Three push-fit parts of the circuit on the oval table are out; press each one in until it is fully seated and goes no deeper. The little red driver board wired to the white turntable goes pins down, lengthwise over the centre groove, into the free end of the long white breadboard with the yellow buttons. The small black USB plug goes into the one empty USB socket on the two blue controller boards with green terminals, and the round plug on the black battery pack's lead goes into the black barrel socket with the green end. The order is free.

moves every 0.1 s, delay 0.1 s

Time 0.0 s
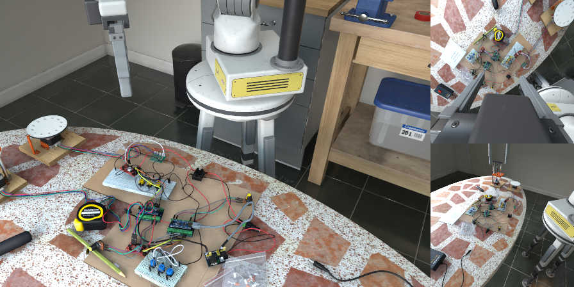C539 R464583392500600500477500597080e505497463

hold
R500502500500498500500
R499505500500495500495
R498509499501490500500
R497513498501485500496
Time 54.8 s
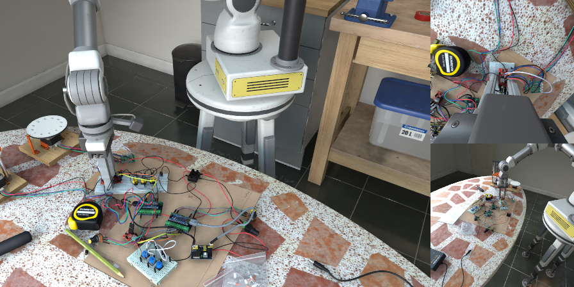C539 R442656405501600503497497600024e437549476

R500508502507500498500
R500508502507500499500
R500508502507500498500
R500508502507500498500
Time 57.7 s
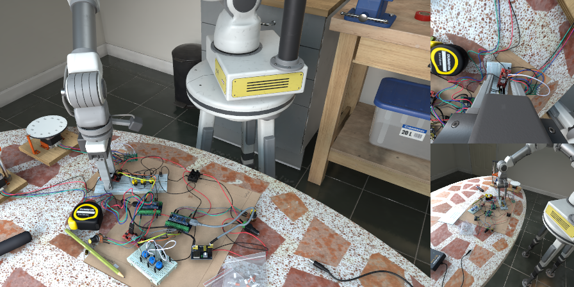C539 R442656406500600508493493599038e437549474

R502506503508505497500e500512489
R502506503508504498500
R501506504508503499500
R501506503508502500496
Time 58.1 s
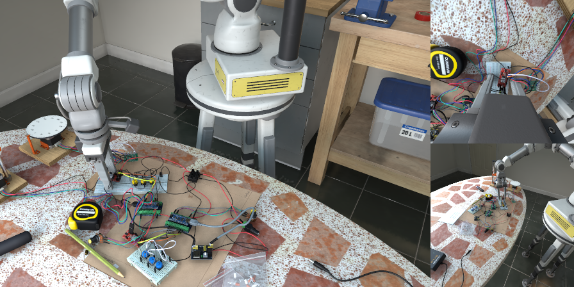C539 R442656406504599515499485599037e438551471

R500507503507500500500
R500507502506500499497
R500508501503499499500
R500508500501498500496
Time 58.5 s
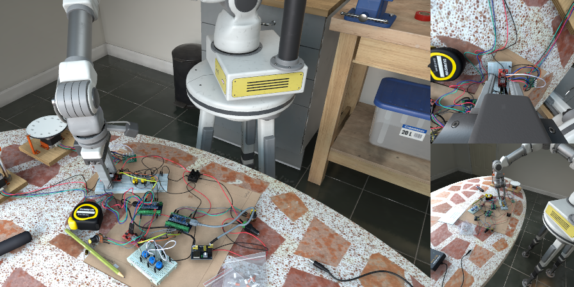C539 R442655406504598521499479598031e439552468

R500509500499497500500
R500509500498497500497
R499509499497497500500
R500509499497497500497
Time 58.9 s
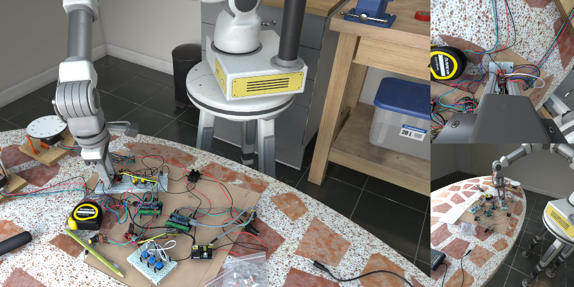C539 R442656406503598519497481598024e439552468

hold
R500508500500498500490
R500508500
hold
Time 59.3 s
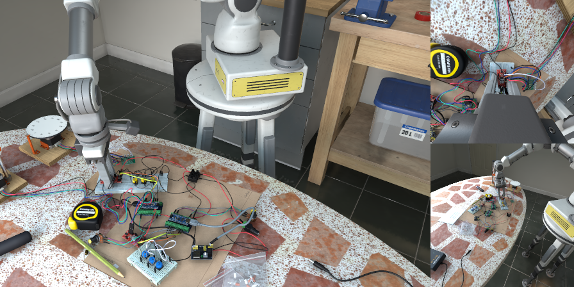C539 R442656405502599516494485599023e438551470

hold
hold
R500501500500500500500
hold
hold
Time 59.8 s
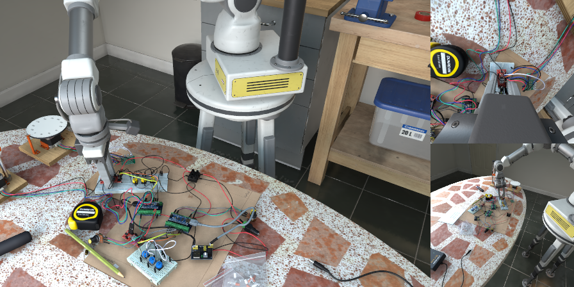C539 R442656405502599516494485599023e438551470

hold
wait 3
R500499499499500502500
R501498499498499503500
R502497499498499504500
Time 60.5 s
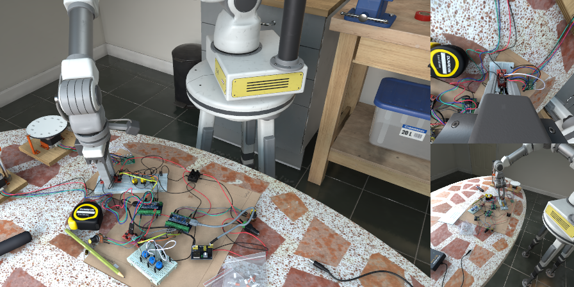C539 R442656405502599515494485599023e438550470

R502499499498499503500
R501499499498500502500
R500500499499500501500
R500500500
